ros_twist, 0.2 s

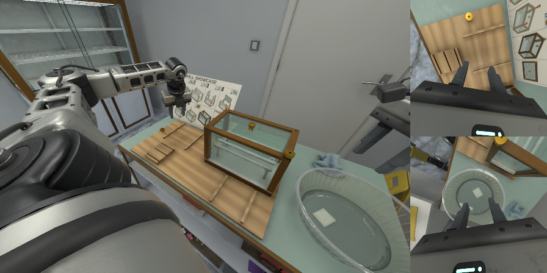R 507 -29 286, -7 10 -99, 64 76 3, 44. L 389 568 191, 7 26 -96, 96 -27 -1, 44. Base. Head 47 39. Camera 98 63 514, 53 57 -63, 74 -68 0

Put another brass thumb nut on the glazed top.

right_twist: {linear: {x: -0.020, y: 0.063, z: 0.004}, angular: {x: -0.06, y: -0.05, z: 0.73}}
right_gripper: {position: 0.044}
left_twist: {linear: {x: -0.029, y: 0.187, z: -0.145}, angular: {x: 0.07, y: 0.00, z: 0.19}}
left_gripper: {position: 0.044}
cmd_vel: {linear: {x: 0.000, y: 0.000}, angular: {z: 0.00}}
head: {pan: 0.00, tilt: 0.00}
